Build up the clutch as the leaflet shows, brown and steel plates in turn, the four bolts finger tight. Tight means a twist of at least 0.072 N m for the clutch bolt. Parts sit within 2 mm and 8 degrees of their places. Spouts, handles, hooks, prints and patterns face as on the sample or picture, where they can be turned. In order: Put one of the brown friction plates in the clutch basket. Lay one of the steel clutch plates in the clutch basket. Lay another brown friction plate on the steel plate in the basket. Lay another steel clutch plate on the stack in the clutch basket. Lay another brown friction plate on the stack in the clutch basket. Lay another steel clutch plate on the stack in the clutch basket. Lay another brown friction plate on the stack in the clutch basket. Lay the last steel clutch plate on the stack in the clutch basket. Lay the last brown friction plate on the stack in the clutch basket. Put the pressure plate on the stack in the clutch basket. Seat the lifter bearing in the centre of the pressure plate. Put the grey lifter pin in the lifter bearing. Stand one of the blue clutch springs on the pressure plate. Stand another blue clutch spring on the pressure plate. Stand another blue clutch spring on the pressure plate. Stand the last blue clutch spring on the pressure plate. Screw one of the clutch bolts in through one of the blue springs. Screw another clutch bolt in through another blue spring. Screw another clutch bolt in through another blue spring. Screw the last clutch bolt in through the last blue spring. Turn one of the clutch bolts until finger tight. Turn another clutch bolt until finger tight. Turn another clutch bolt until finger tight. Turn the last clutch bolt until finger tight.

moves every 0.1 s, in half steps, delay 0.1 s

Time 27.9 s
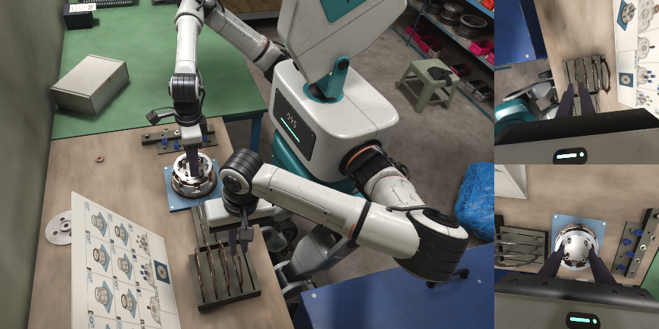C548 R472694420500600500474500597060e473608493 L505682348500600500403500474014e572613315

R500530500 L500526500e499506496
R500520500 L500514500
L500504500
R500502500
R500500500500500500490 L500500500500502500486
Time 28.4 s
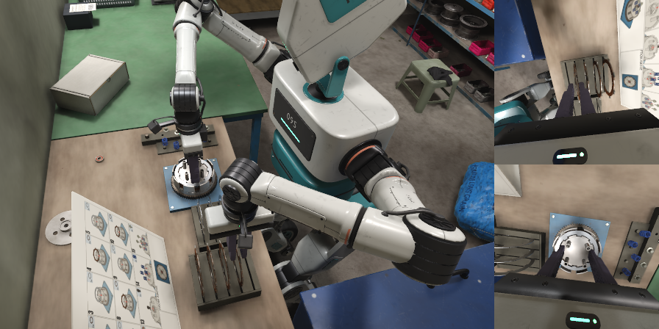C548 R472700420500600500474500597060e471610491 L505687348500600500403500474014e572614314

R500500500500500500490
R500500500500500500490
R500500500500500500490
hold
hold
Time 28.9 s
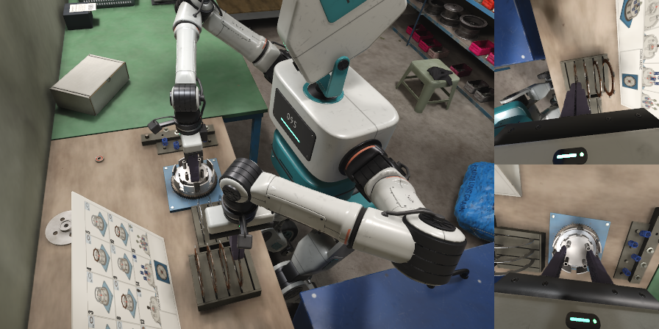C548 R472700420500600500474500597049e471610491 L505687348500600500403500475001e572614314

hold
hold
R500500500500500500503
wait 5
R500492500 L500490500
R500478500 L500474500
